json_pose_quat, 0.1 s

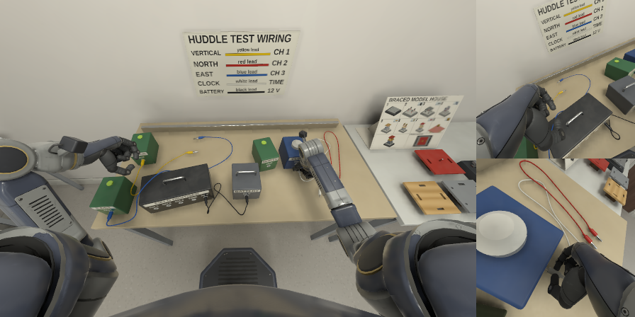R 501 -298 34, 12 34 -93, 7 -94 -34, 0, tips 18 36 106, 19 56 108, 6 45 62, -11 43 56, -22 42 51. L 373 298 308, 0 -35 -94, -100 0 0, 9, tips 18 -30 106, 18 -64 108, 6 -43 74, -10 -40 66, -22 -39 60. Base. Camera 106 -1 701, 58 -1 -81, -2 -100 0
{"right": {"position": [0.501, -0.298, 0.034], "rotation": [0.174, -0.983, -0.023, -0.063], "gripper": 0.000, "thumb": [0.018, 0.036, 0.106], "index": [0.019, 0.056, 0.108], "middle": [0.006, 0.045, 0.062], "ring": [-0.011, 0.043, 0.056], "little": [-0.022, 0.042, 0.051]}, "left": {"position": [0.373, 0.298, 0.308], "rotation": [0.123, 0.696, -0.696, 0.125], "gripper": 0.009, "thumb": [0.018, -0.030, 0.106], "index": [0.018, -0.064, 0.108], "middle": [0.006, -0.043, 0.074], "ring": [-0.010, -0.040, 0.066], "little": [-0.022, -0.039, 0.060]}, "base": [0.000, 0.000, 0.000]}

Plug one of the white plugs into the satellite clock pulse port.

{"right": {"position": [0.505, -0.299, 0.034], "rotation": [0.174, -0.982, -0.023, -0.064], "gripper": 0.001, "thumb": [0.020, 0.044, 0.102], "index": [0.021, 0.048, 0.103], "ring": [-0.010, 0.043, 0.056], "little": [-0.021, 0.042, 0.051]}, "left": {"position": [0.373, 0.298, 0.307], "index": [0.017, -0.064, 0.108], "middle": [0.006, -0.044, 0.073], "little": [-0.021, -0.039, 0.059]}}
